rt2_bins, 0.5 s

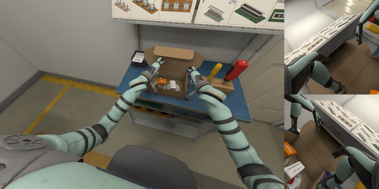R 602 -104 132, 58 19 -79, 75 24 61, 81, tips 12 -9 102, 18 89 104, 3 90 105. L 620 58 156, 75 -28 -60, -56 21 -80, 74, tips 13 5 104, 17 -80 107, 4 -84 105. Base. Camera 159 21 562, 52 19 -83, 27 -96 -4

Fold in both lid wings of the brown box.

0 168 89 183 176 141 75 0 127 126 129 128 128 128 128 128 128 125 173 150 122 136 134 90 128 121 128 128 133 128 128 133 128 128 128 128
